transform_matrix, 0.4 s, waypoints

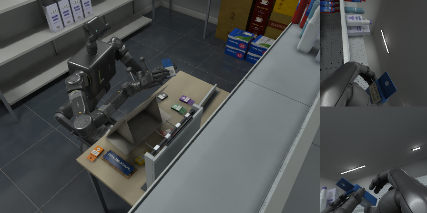R 541 -84 452, 76 65 -4, 38 -40 83, 34, tips 15 23 124, 24 71 125, 6 71 125, -10 41 66, -21 39 59. L 536 -38 462, 53 -54 65, -72 -70 1, 45, tips 15 -15 124, 24 -75 125, 7 -75 125, -10 -43 56, -22 -42 51. Base. Camera 905 -1061 1279, -26 65 -71, 93 38 0
right matrix: -0.519 0.385 0.763 0.541 0.650 -0.401 0.645 -0.084 0.554 0.831 -0.042 0.452; gripper: 0.034; thumb: 0.015 0.023 0.124; index: 0.024 0.071 0.125; middle: 0.006 0.071 0.125; ring: -0.010 0.041 0.066; little: -0.021 0.039 0.059
left matrix: -0.449 -0.718 0.533 0.536 0.468 -0.696 -0.544 -0.038 0.761 0.005 0.648 0.462; gripper: 0.045; thumb: 0.015 -0.015 0.124; index: 0.024 -0.075 0.125; middle: 0.007 -0.075 0.125; ring: -0.010 -0.043 0.056; little: -0.022 -0.042 0.051
base: 0.000 0.000 0.000

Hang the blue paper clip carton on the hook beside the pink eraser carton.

right matrix: -0.521 0.394 0.757 0.551 0.649 -0.394 0.651 -0.076 0.555 0.831 -0.051 0.451; index: 0.024 0.070 0.125; middle: 0.006 0.070 0.125
left matrix: -0.448 -0.718 0.533 0.536 0.467 -0.696 -0.545 -0.038 0.762 0.005 0.647 0.461; gripper: 0.031; thumb: 0.015 -0.027 0.123; index: 0.023 -0.067 0.124; middle: 0.006 -0.070 0.124; ring: -0.010 -0.044 0.056
